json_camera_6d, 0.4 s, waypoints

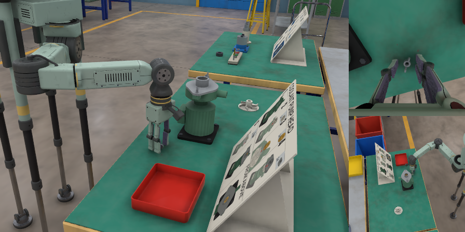R -46 89 1096, -3 90 44, -63 33 -70, 43. Base. Camera 585, 3 -90 -44
{"arm": {"position": [-0.046, 0.089, 1.096], "rotation": [0.776, 0.302, -0.554, -0.630, 0.328, -0.704], "gripper": 0.043}, "base": [0.000, 0.000, 0.000]}

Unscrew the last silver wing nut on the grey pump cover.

{"arm": {"position": [-0.036, -0.015, 1.050], "rotation": [0.900, -0.101, -0.423, -0.364, 0.358, -0.860], "gripper": 0.043}, "base": [0.000, 0.000, 0.000]}
